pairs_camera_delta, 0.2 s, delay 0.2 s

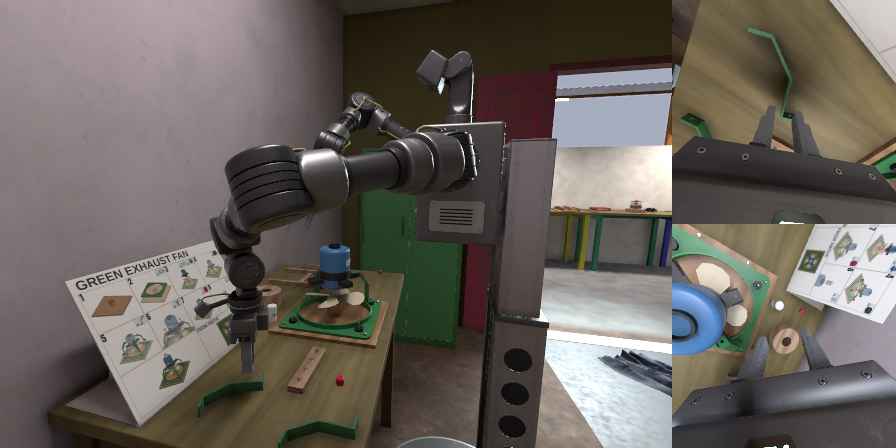R -127 17 1022, -35 94 0, -85 -31 -42, 45. L -187 296 687, 0 99 15, -14 -15 98, 24. Base. Camera 459, 0 -99 -14

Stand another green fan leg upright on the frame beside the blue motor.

R: position x=-13 y=+5 z=-30 rotation rx=-2.1 ry=-17.4 rz=-0.2 | L: position x=+0 y=+0 z=+0 rotation rx=+0.0 ry=+0.0 rz=+0.0 | base forward=+0 left=+0 turn_left=+0.0
